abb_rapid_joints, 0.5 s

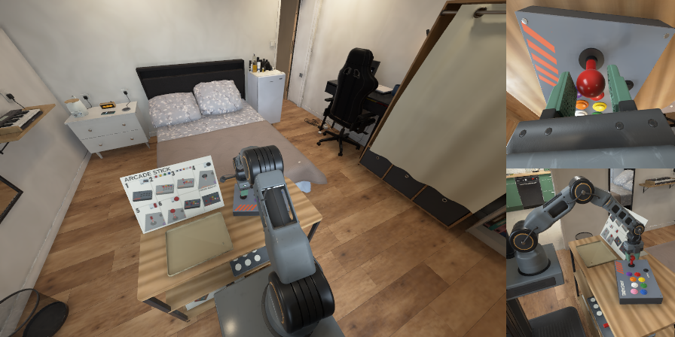R joints 6 52 83 0 45 -90, 587 -58 112, -1 0 -100, 99 -11 -1, 43. Torso joints 503. Base. Camera 16 133 817, 68 -30 -67, -40 -92 0
MoveAbsJ [6.4,51.8,83.2,0.3,45.4,-90.2], vmax, fine, tool0;
g_MoveTo 42.6;
Set_torso [503.1];
Set_base [0.0,0.0,0.0];

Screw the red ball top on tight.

MoveAbsJ [6.3,51.9,83.2,0.0,45.4,-154.7], vmax, fine, tool0;
